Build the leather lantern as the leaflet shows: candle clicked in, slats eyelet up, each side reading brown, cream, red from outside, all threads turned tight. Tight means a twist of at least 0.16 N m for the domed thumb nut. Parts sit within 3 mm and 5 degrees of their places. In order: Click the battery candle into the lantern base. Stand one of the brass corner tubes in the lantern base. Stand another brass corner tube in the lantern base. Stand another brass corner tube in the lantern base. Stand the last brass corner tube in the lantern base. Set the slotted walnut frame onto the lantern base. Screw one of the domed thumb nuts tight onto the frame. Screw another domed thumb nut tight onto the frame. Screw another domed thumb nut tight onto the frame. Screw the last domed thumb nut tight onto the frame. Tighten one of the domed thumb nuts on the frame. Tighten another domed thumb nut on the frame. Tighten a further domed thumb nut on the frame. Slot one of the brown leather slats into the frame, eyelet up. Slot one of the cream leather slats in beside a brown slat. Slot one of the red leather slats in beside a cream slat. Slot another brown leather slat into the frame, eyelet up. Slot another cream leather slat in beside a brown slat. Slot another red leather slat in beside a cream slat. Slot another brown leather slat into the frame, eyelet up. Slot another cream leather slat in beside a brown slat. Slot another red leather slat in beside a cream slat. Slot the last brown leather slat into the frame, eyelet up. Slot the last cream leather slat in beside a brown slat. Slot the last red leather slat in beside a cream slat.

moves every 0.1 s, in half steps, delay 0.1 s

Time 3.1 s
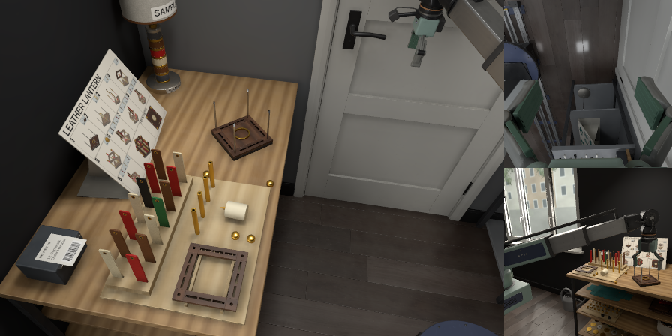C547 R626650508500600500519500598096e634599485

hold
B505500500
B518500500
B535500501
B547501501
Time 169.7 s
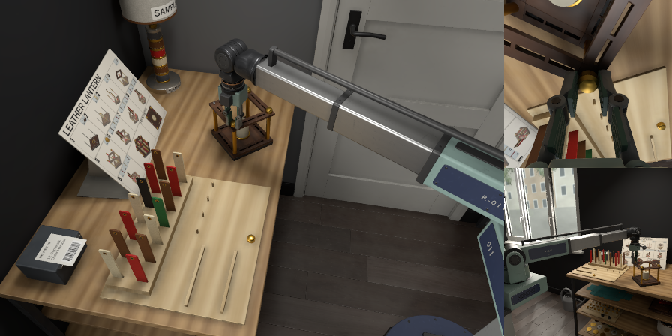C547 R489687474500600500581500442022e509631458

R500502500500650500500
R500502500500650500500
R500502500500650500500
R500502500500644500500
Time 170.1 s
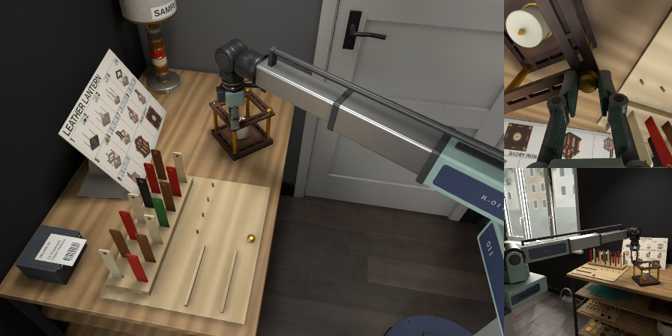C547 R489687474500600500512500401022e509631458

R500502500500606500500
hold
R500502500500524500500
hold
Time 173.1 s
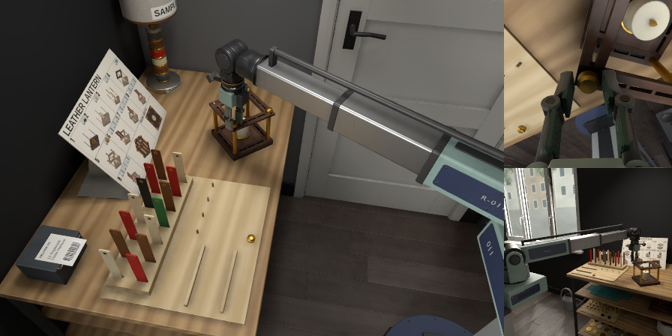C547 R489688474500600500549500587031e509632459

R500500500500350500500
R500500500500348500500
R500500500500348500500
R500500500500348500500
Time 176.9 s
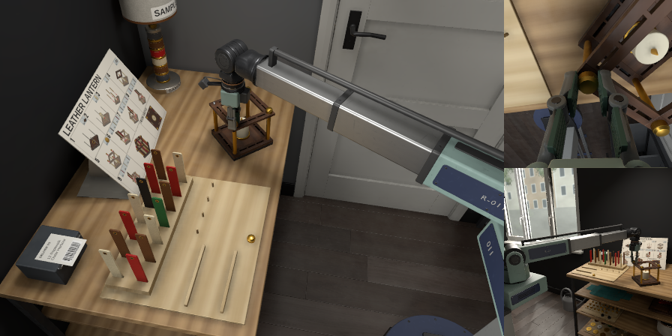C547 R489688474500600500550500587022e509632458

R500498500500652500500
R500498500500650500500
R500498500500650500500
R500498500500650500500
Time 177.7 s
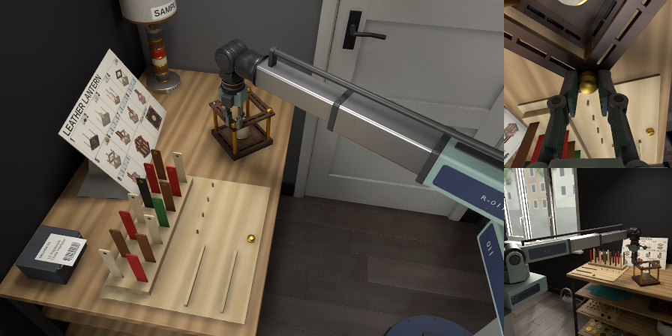C547 R489688474500600500581500442022e509632458

R500498500500650500500
R500498500500650500500
R500498500500652500500
R500498500500644500510
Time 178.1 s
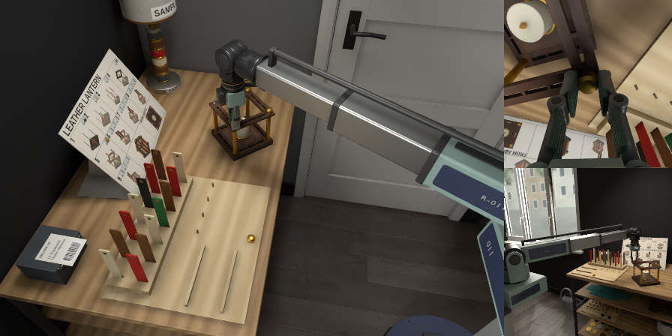C547 R489688474500600500522500402022e509632458

R500498500500606500509
R500500500
R500500500500524500500
hold
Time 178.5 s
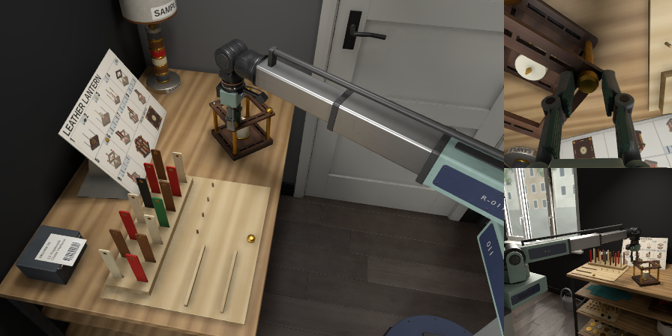C547 R489687474500600500459500409031e509631458

hold
hold
hold
hold
R500500500500454500500
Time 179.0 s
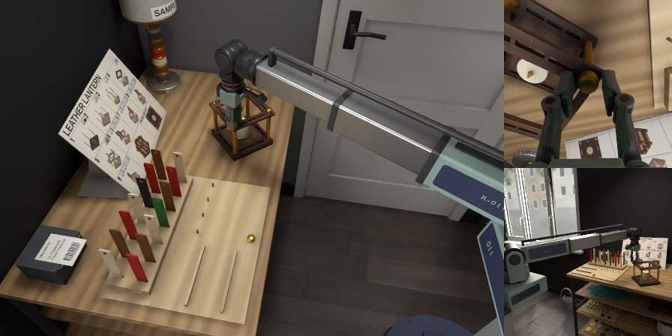C547 R489688474500600500456500410031e509632458

R500500500500408500500
R500500500500368500500
R500500500500354500500
R500500500500350500500
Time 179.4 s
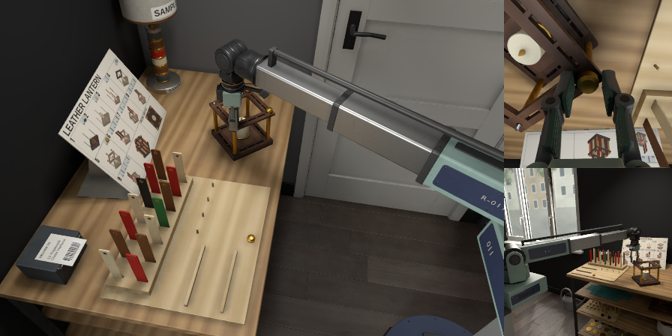C547 R489688474500600500503500400031e509632458

R500500500500350500500
R500500500500350500500
R500500500500350500500
R500500500500348500500
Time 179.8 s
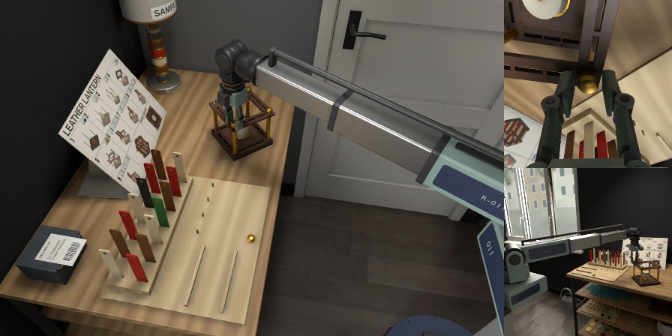C547 R489688474500600501575500434031e509632458

R500500500500348500500
R500500500499348498500
R500500500499350498500
R500500500500350500500
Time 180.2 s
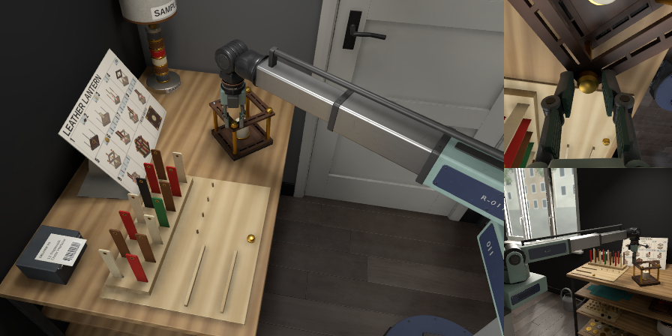C547 R489688474500600500599500512031e509632458

R500500500500350500500
R500500500500350500500
R500500500500348500500
R500500500500348500500
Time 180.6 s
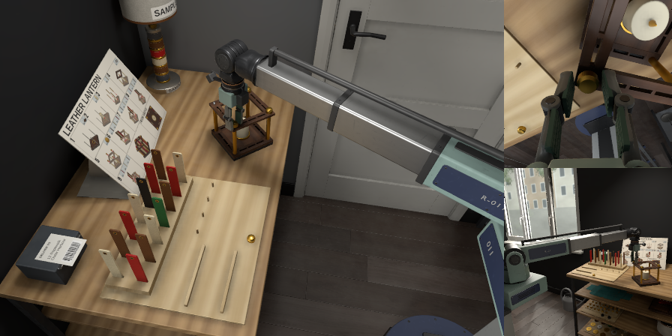C547 R489688474500600500549500587031e509632458

R500500500500348500500
R500500500500350500500
R500500500500350500500
R500500500500350500500
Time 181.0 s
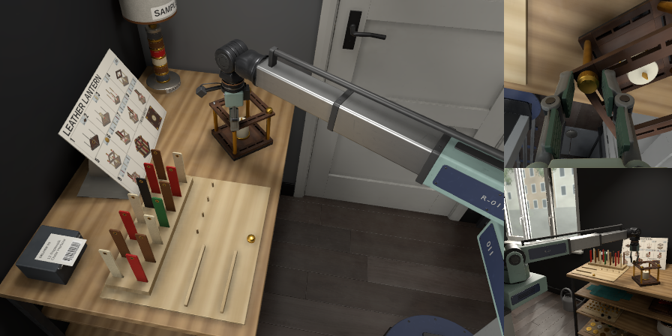C547 R489688474500600500478500598031e509632458

R500500500500350500500
R500500500500348500500
R500500500500348500500
R500500500500348500500
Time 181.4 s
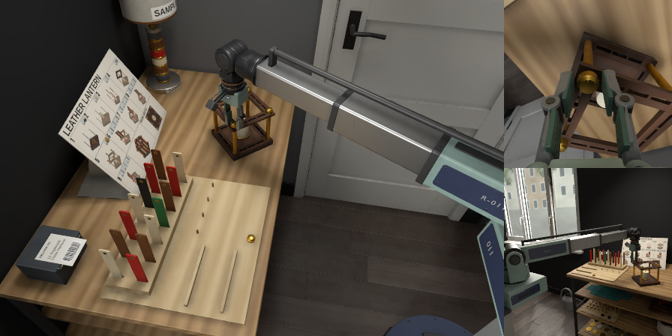C547 R489688474500600500408500540031e509632459

R500500500500350500500
R500500500500350500500
R500500500500358500500
R500500500500396500500
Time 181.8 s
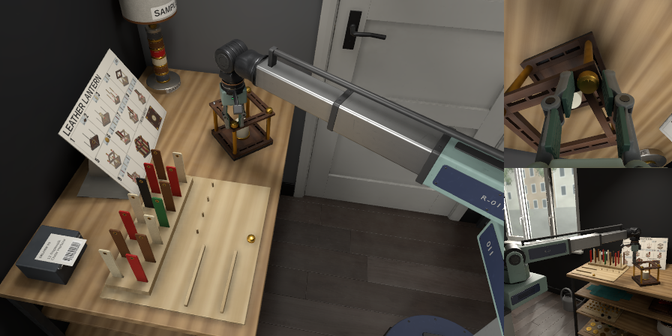C547 R489688474500600500408500460031e509632459

R500500500500440500500
hold
R500500500500492500481
hold
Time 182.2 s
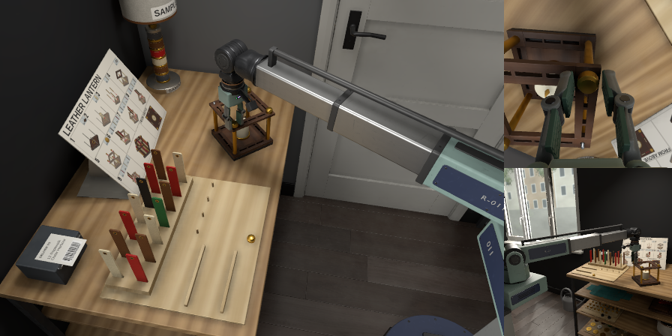C547 R489688474500600500422500438031e509632459

hold
hold
hold
hold
R500500500500546500500
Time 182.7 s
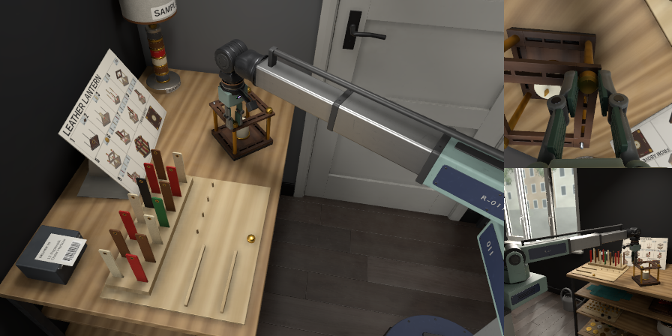C547 R489688474500600500422500437022e509632459

R500500500500594500500
R500500500500632500500
R500500500500646500500
R500500500500648500500
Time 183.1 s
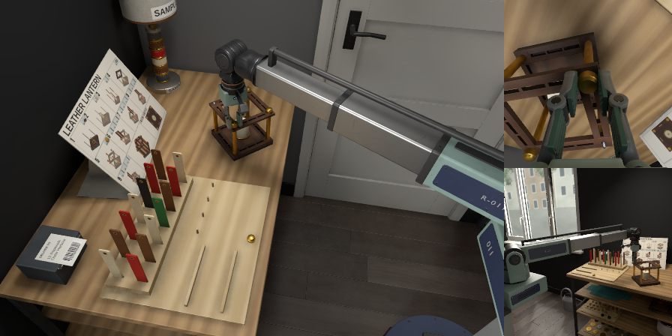C547 R489688474500600500404500471022e509632459

R500500500500650500500
R500500500500650500500
R500500500500652500500
R500500500500652500500
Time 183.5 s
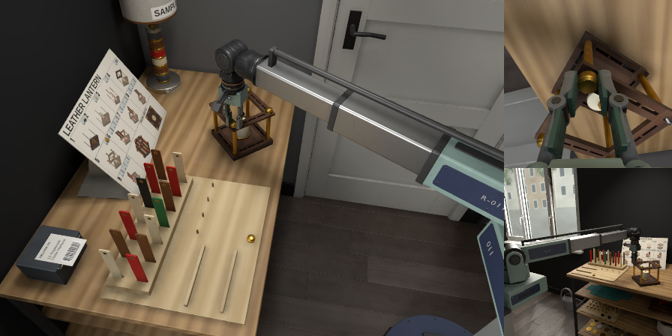C547 R489688474500600500419500559022e509632459

R500500500500652500500
R500500500500650500500
R500500500500650500500
R500500500500650500500
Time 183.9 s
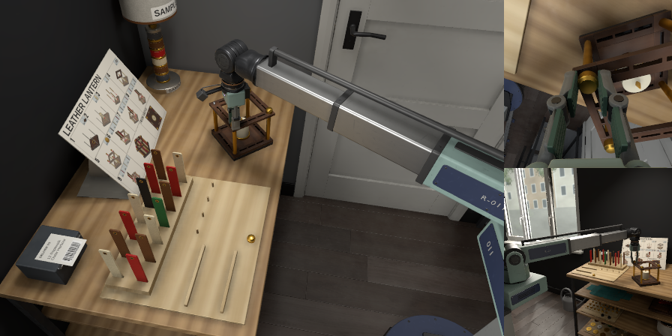C547 R489688474500600500480500598022e509632459

R500500500500652500500
R500500500500652500500
R500500500500652500500
R500500500500650500500
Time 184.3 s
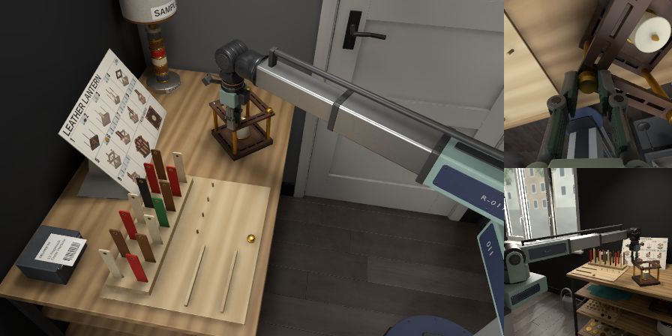C547 R489688474500600500559500581022e509632458

R500500500500650500500
R500500500500650500500
R500500500500652500500
R500500500500652500500
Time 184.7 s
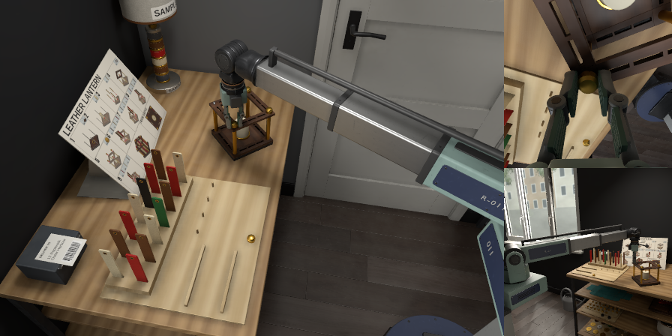C547 R489688474500600500599500511022e509632458

R500500500500652500500
R500500500500652500500
R500500500500652500500
R500498500500650500500
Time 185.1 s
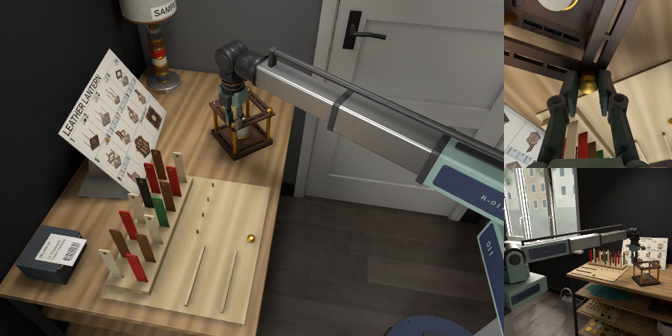C547 R489688474500600500575500434022e509632458

R500498500500650500500
R500498500500650500500
R500498500500644500510
R500500500500606500509
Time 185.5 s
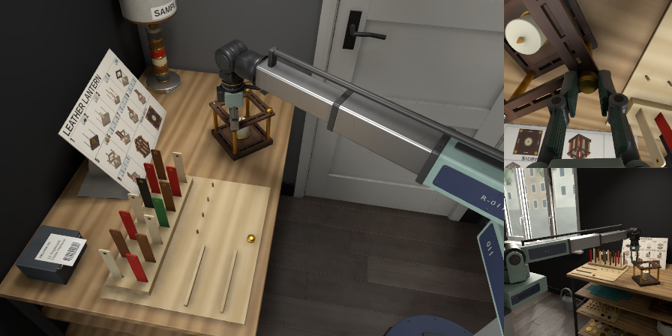C547 R489688474500600500501500400022e509632458

hold
R500502500500524500500
hold
hold
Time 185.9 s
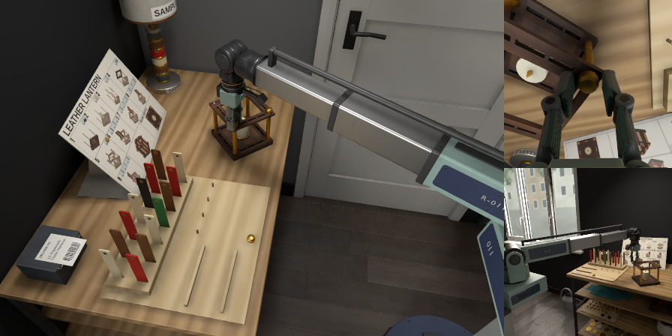C547 R489688474500600500456500410031e509632458

hold
R500500500500454500500
R500500500500406500500
R500500500500368500500
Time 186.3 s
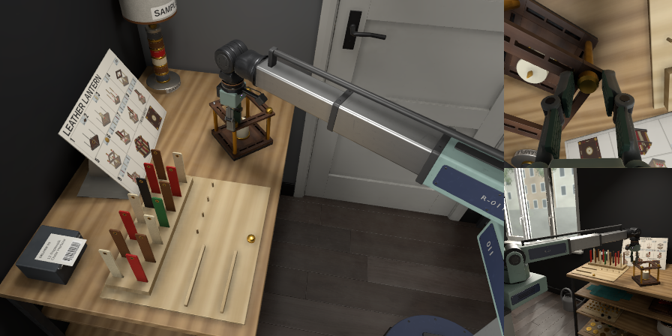C547 R489688474500600500460500409031e509632458

R500500500500354500500
R500500500500352500500
R500500500500350500500
R500500500500350500500
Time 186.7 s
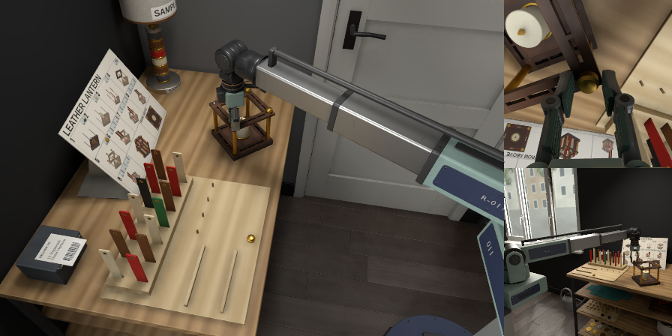C547 R489688474500600500533500406031e509632458

R500500500500348500500
R500500500500348500500
R500500500500348500500
R500500500500350500500
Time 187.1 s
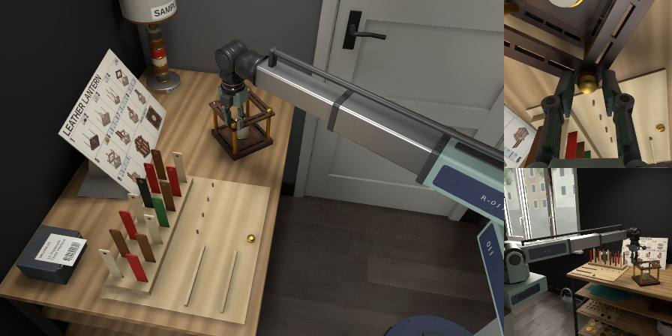C547 R489688474500600500592500461031e509632458

R500500500500350500500
R500500500499350498500
R500500500499348498500
R500500500500348500500
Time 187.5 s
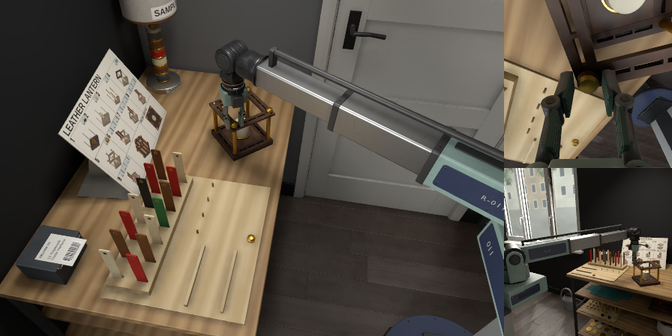C547 R489688474500600500591500542031e509632458

R500500500500348500500
R500500500500350500500
R500500500500350500500
R500500500500350500500
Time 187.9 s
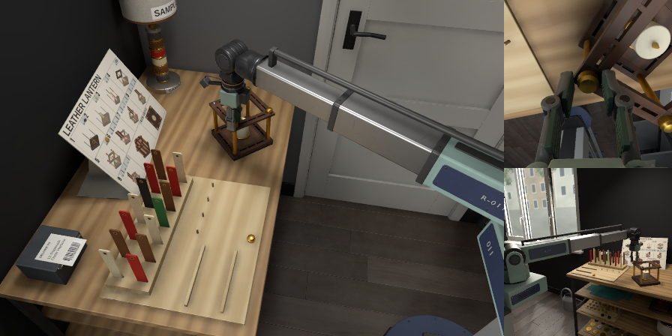C547 R489688474500600500530500595031e509632459

R500500500500350500500
R500500500500348500500
R500500500500348500500
R500500500500348500500
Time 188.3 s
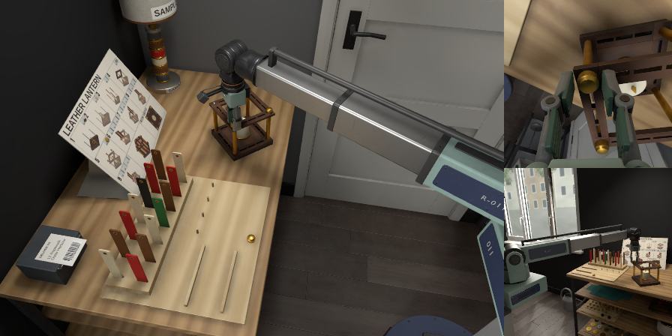C547 R489688474500600500450500586031e509632459

R500500500500350500500
R500500500500350500500
R500500500500350500500
R500500500500350500500
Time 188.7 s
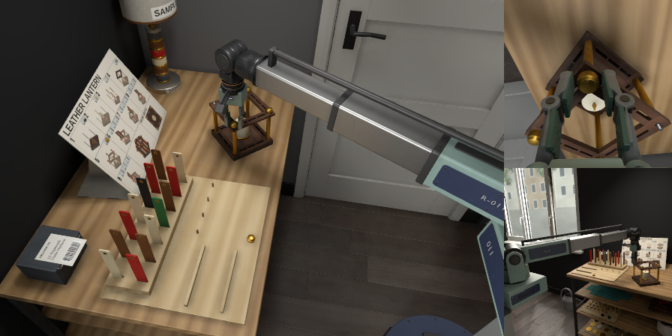C547 R489688474500600500402500521031e509632458

R500500500500356500500
R500500500500394500500
hold
hold
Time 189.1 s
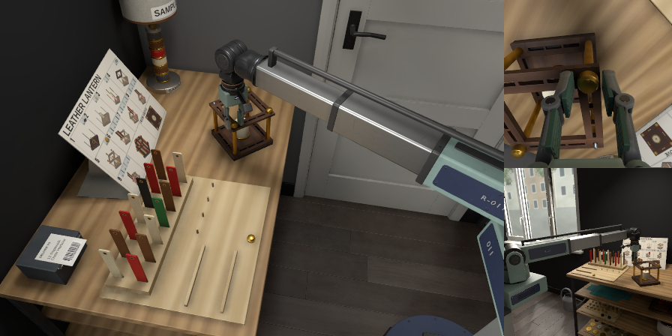C547 R489688474500600500416500446031e509632458

R500500500500494500481
hold
hold
hold
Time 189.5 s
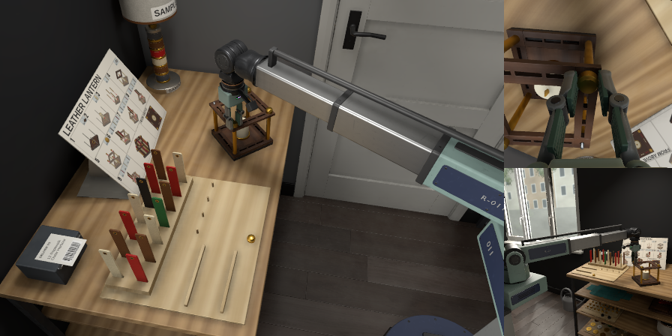C547 R489688474500600500422500438022e509632458

hold
hold
R500500500500546500500
R500500500500592500500
R500500500500630500500
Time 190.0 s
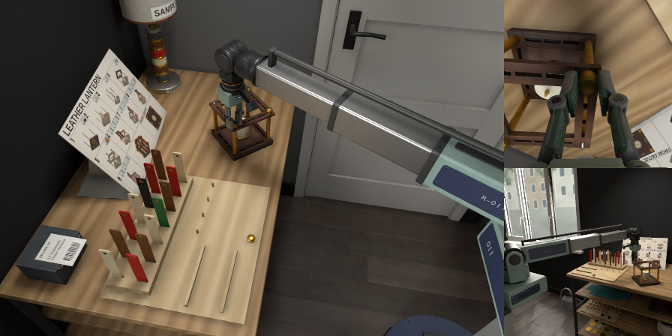C547 R489688474500600500416500446021e509632458

R500500500500644500500
R500500500500650500500
R500500500500652500500
R500500500500652500500
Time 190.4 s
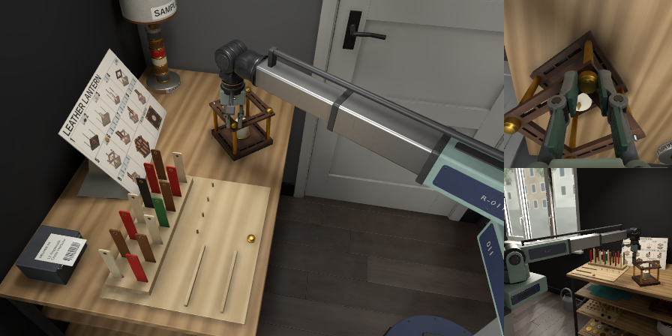C547 R489688474500600500401500511021e509632458

R500500500500650500500
R500500500500650500500
R500500500500650500500
R500500500500652500500
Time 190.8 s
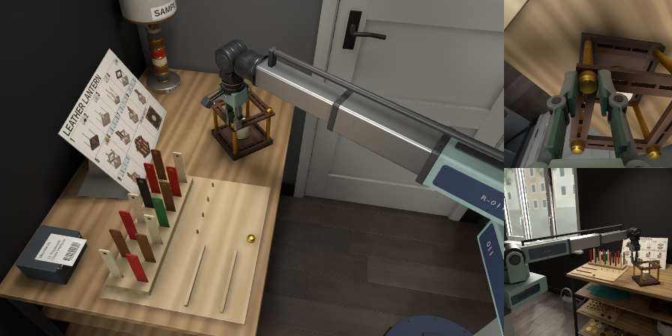C547 R489688474500600500441500581021e509632459

R500500500500652500500
R500500500500652500500
R500500500500650500500
R500500500500650500500
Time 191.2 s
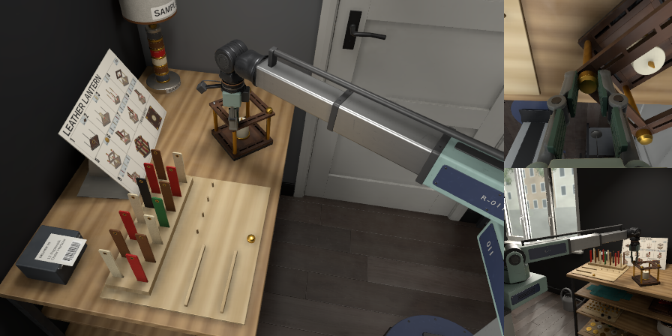C547 R489688474500600500521500598021e509632459

R500500500500650500500
R500500500500652500500
R500500500500652500500
R500500500500652500500
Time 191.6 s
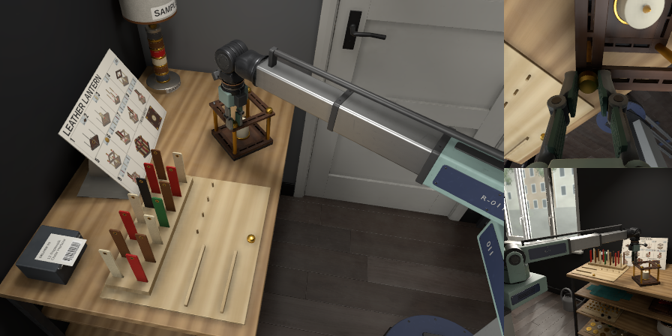C547 R489688474500600500586500551021e509632459

R500500500500652500500
R500500500500650500500
R500500500500650500500
R500500500500650500500
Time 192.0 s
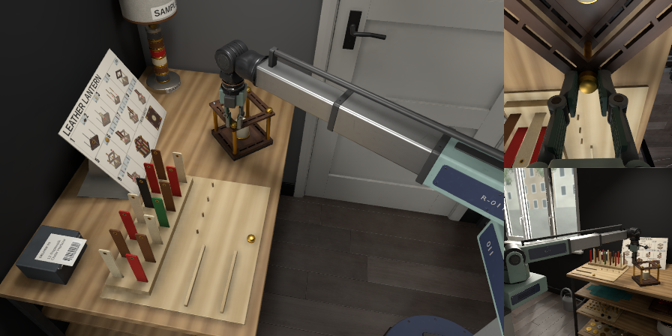C547 R489688474500600500595500470021e509632458

R500500500500652500500
R500500500500652500500
R500500500500652500500
R500500500500652500500
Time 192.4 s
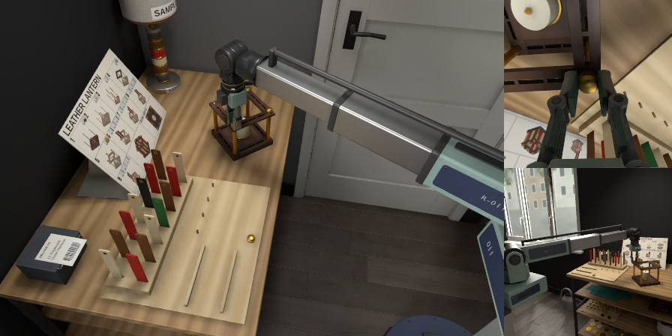C547 R489688474500600500532500405021e509632458

R500500500500644500510
R500500500500604500500
R500500500500560500500
hold
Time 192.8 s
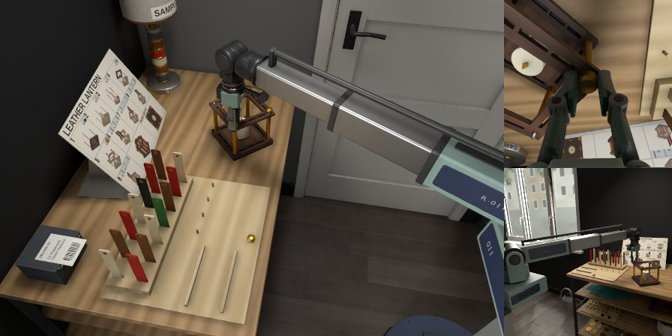C547 R489688474500600500462500408030e509632458

hold
hold
hold
R500500500500456500500
